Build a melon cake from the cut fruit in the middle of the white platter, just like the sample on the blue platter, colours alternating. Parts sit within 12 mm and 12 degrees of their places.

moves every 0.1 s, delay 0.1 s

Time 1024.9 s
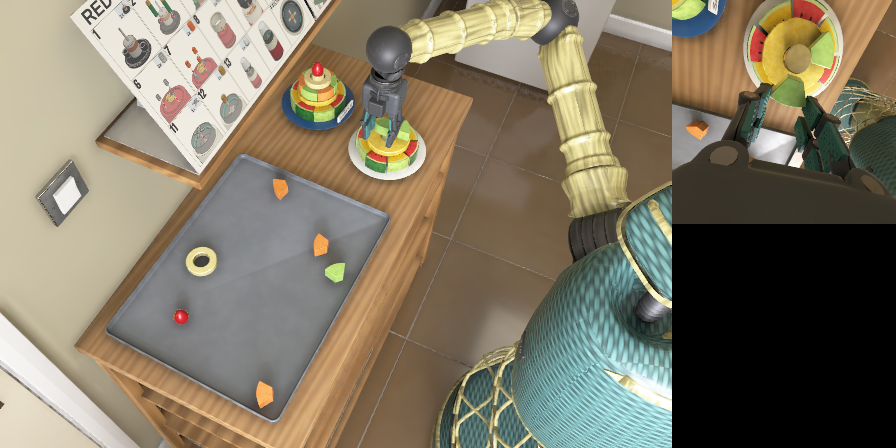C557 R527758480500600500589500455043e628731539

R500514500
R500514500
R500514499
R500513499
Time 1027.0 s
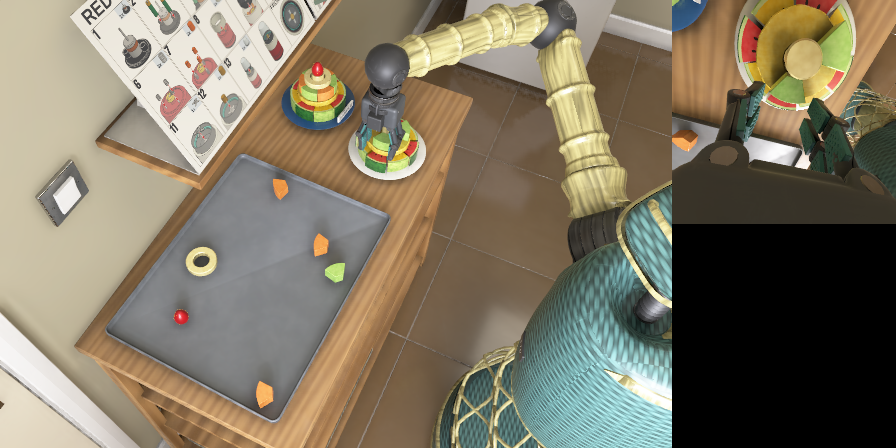C557 R527766479500600500590500455058e628734540

R493483481500495500500
R488491472500493500500e477486490
R485498464500491500500e471486488
R483505457500488500500e468485486
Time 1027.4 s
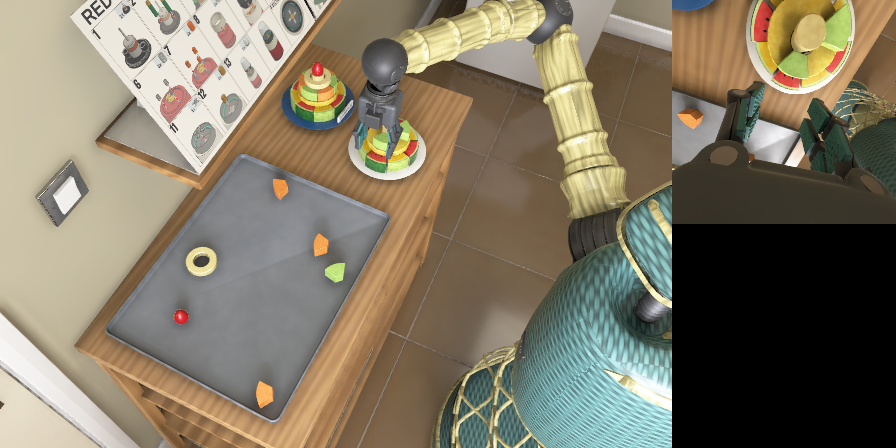C557 R524759472500600501592501462058e621728537

R482509454500486500500e465486484
R482512453500484500500e463488482
R481513452499482500500e462489481
R481513452499481500500e461491479
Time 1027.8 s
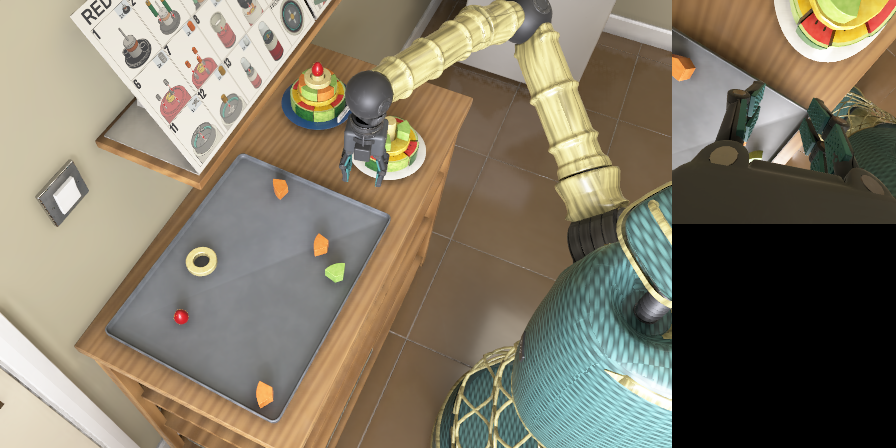C557 R516762453500600501598500482058e606722530

R481512453499481500500e460493478
R482513453499482500500e461494477
R482512454499484501500e462495475
R484512458500486501500e466497476
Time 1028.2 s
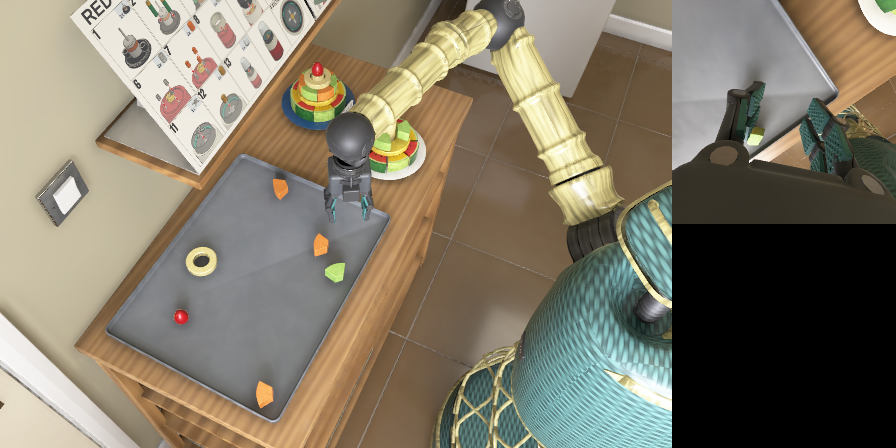C557 R507768432501600501600499510058e588718521

R486512464500488500500e470499478
R489512472499491500500e477501484
R491512480499493501500e483503489
R495510488499495501500
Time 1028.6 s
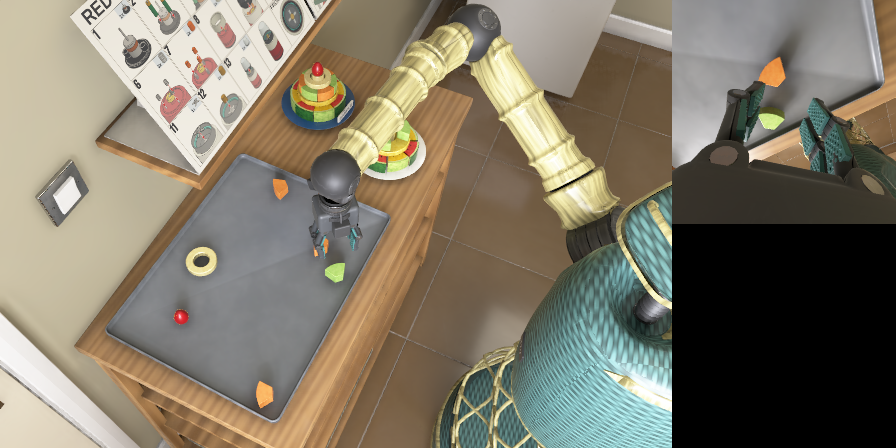C557 R501773416501600501596499527058e574717511

R498507494500497500500
R500504498500498500500
hold
hold
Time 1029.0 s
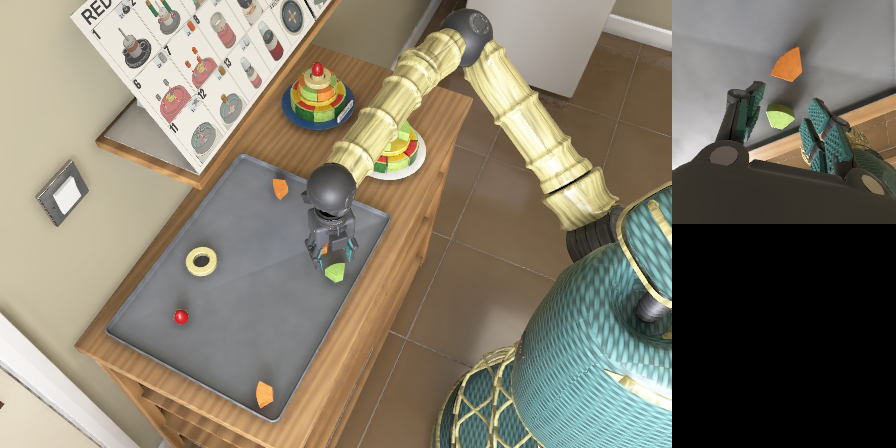C557 R499776413500600501594499533058e571718509

hold
hold
R500502499
R501504499500499500500
R501508499
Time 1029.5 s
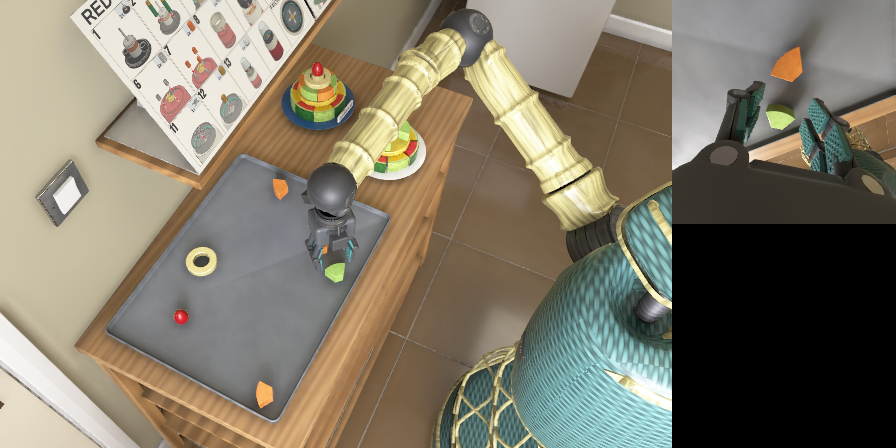C557 R499777413500600501594500533058e571718509

R500510499
R500511499
R500510500
R500508500e498507503
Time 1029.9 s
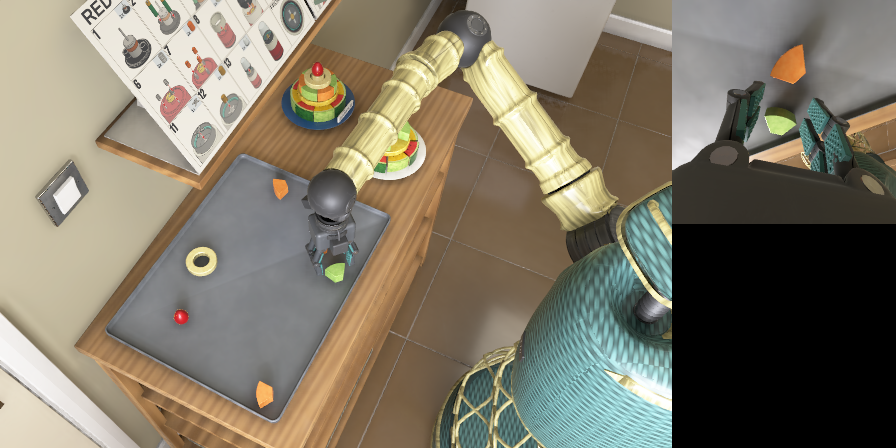C557 R499781413500600501594500534058e571719510

R500505500
R500503499
hold
hold
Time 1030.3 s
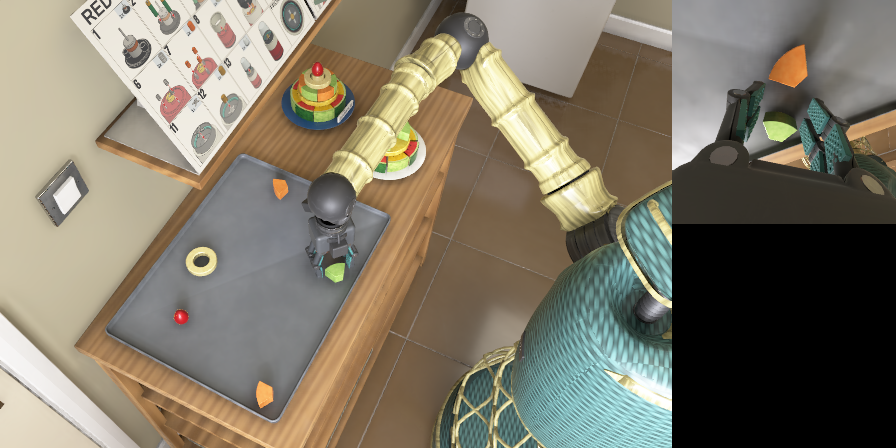C557 R499784413500600501594500534058e570721510

hold
R500500500499500500483
hold
hold
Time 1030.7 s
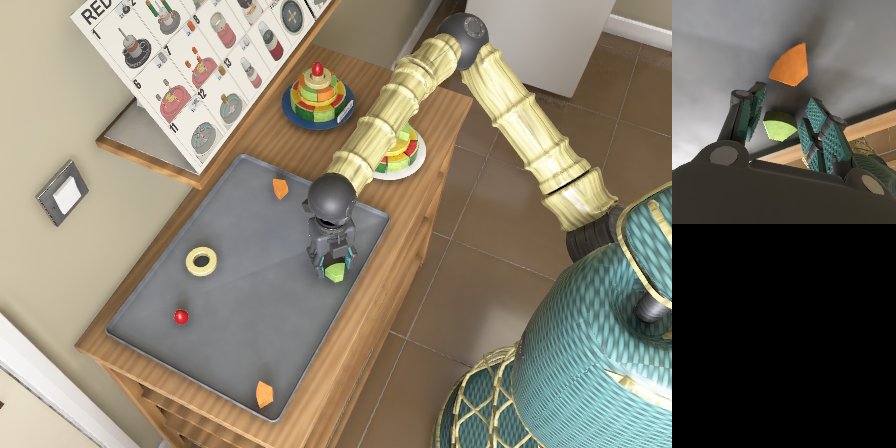C557 R499784413500600500594500534045e570721510

hold
R500497500
R500493500
R501486502
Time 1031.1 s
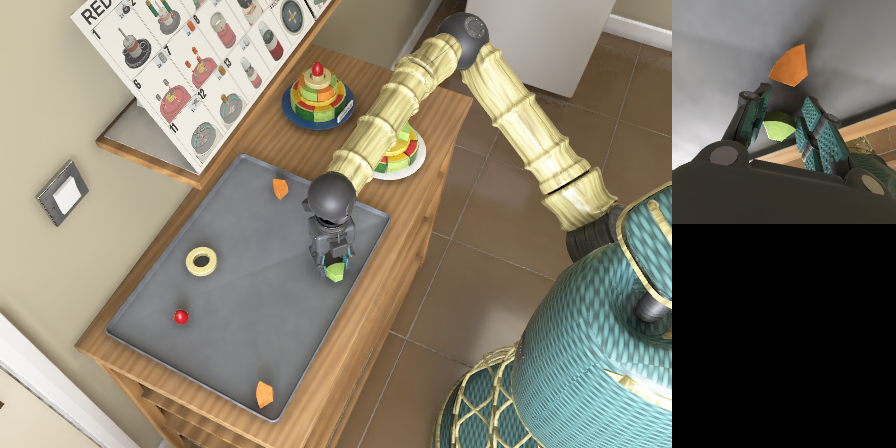C557 R499783413500600500594500534043e570721511

R502477505
R504471514500499500500e514494507
R506469525500498500500e521497514
R509472536500498500500e528501521
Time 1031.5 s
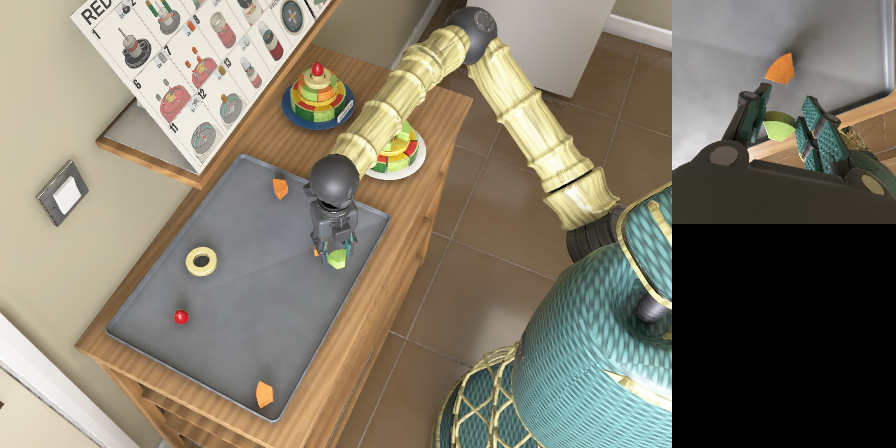C557 R501773417500600500594500535043e574718512

R512477543500498500500e532505525
R514483549500497500500e535510527
R514489551500497500500e536512526
R513491552500496499500e536514525
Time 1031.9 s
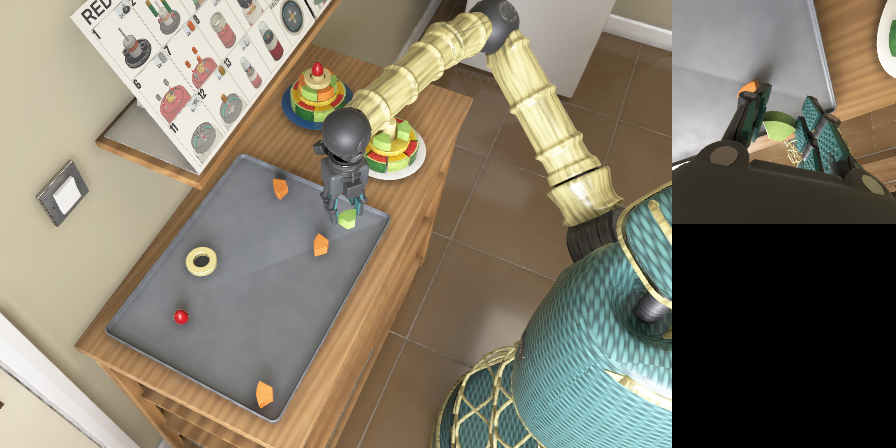C557 R506764437499600499592501538043e588720522

R513491552501496499500e534515523
R514492552501495499500e534515521
R514492553501495500500e535516520
R514492552501495500500e533517518
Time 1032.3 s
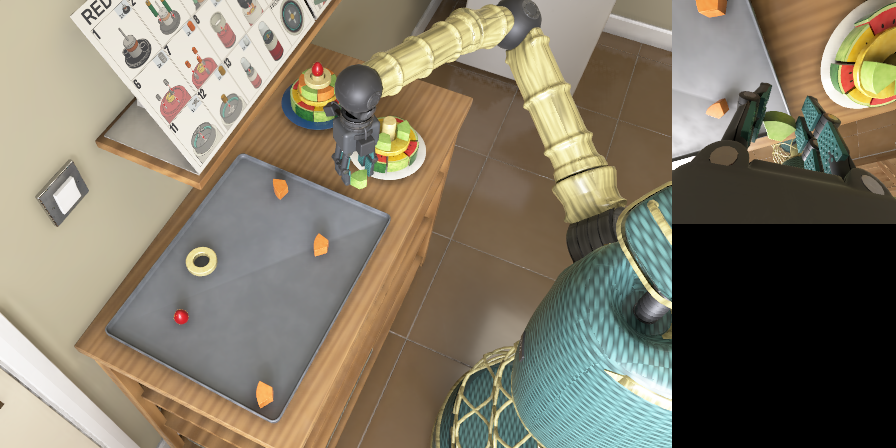C557 R513760459500600499589501545043e604727532

R513492551501495499500e530516515
R513492552500496499500e533510512
R514492552500496500500e535506510
R514492549501497500500e531505508
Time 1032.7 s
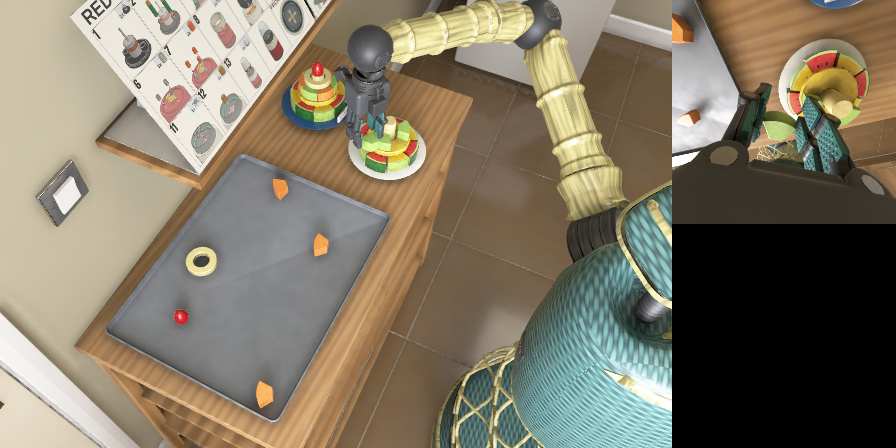C557 R519756482500600498586501550043e618733538

R512493544501497500500e527502505
R509496538e522503504
R508499531501498500500
R505504521
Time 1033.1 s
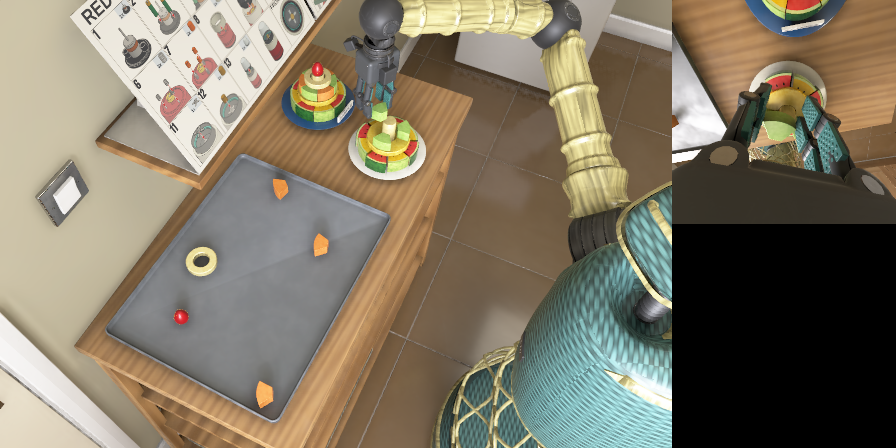C557 R524754501499600499584502554043e631735541

R502506511
R501504504
hold
R500500500
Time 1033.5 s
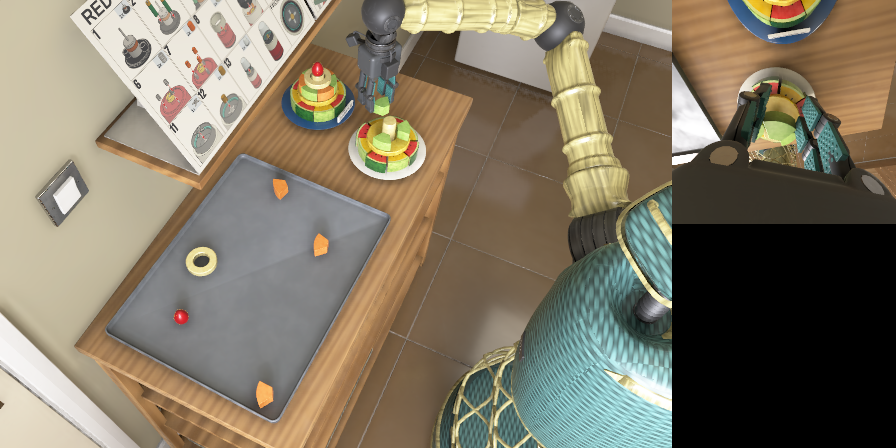C557 R526756505499600499584501555043e634738542

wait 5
R500499498
hold
hold
hold
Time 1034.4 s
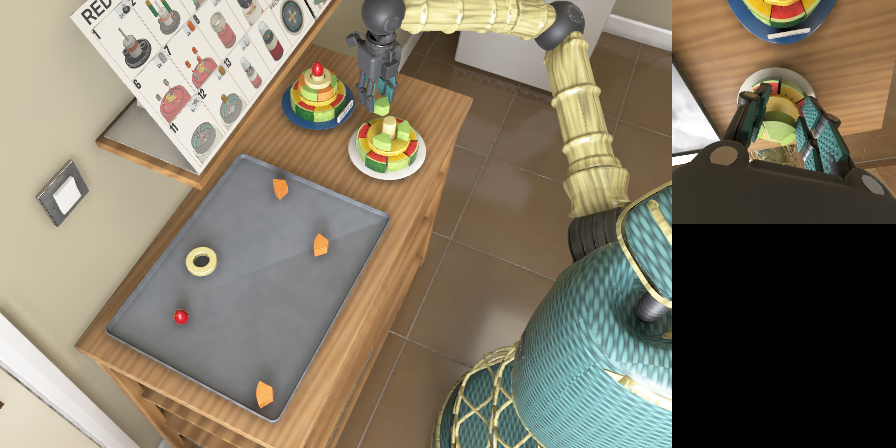C557 R526756505499600500584501555043e634738542

R499503499
R498506499500500499500
R499510499
R500512499
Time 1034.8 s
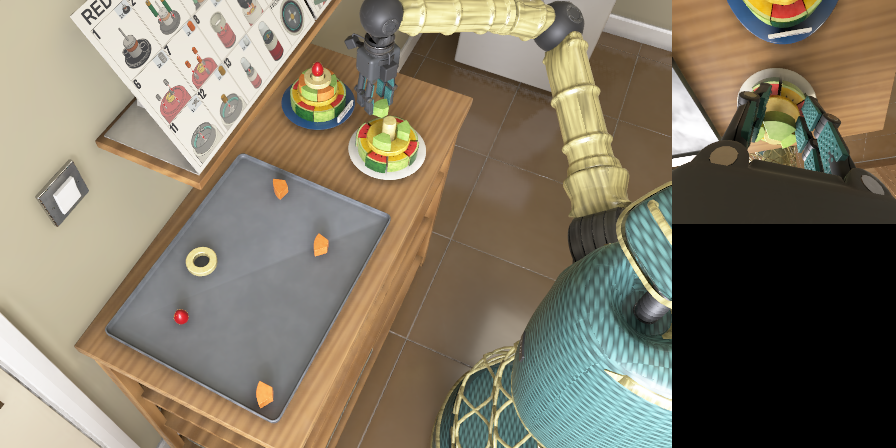C557 R525758505500600500584500555043e634738542

R500513499
R500514499
R500514499
R500513500
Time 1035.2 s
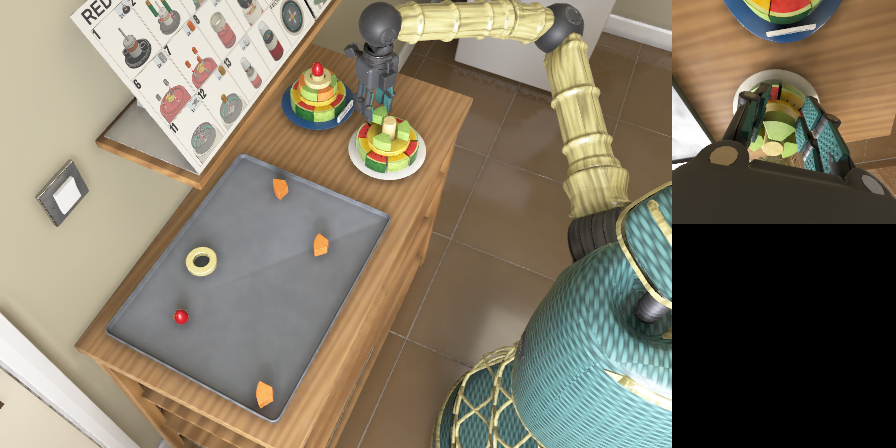C557 R525764505500600499584500555043e635740542

R500511500
R500509499
R500506499
R500503499
